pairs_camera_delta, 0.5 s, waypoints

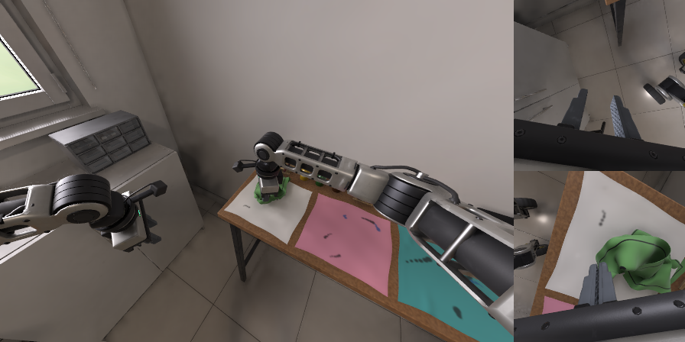R 29 87 575, -1 70 71, -12 -71 70, 2. L -267 156 441, 0 54 84, 51 72 -47, 36. Base. Head 0 42. Camera 1328, 0 -74 -67

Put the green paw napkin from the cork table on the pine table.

R: position x=+2 y=-53 z=-49 rotation rx=+1.9 ry=-0.8 rz=+7.2 grip=-2 | L: position x=+0 y=+0 z=+0 | base forward=+0 left=+0 turn_left=+0.0 | head pan=-0.1 tilt=+0.0
